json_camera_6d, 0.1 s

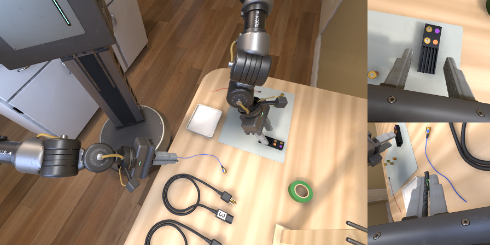R -36 110 574, 87 10 49, -31 88 37, 5. L 281 41 635, 58 61 53, -45 79 -42, 46. Camera 636, -8 -50 -86
{"right": {"position": [-0.036, 0.110, 0.574], "rotation": [0.395, 0.468, -0.790, -0.308, 0.878, 0.366], "gripper": 0.005}, "left": {"position": [0.281, 0.041, 0.635], "rotation": [0.676, -0.009, -0.737, -0.448, 0.789, -0.421], "gripper": 0.046}}

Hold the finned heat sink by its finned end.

{"right": {"position": [-0.036, 0.110, 0.574], "rotation": [0.395, 0.469, -0.790, -0.308, 0.878, 0.366], "gripper": 0.000}, "left": {"position": [0.284, 0.052, 0.649], "rotation": [0.683, -0.020, -0.730, -0.431, 0.795, -0.426], "gripper": 0.042}}
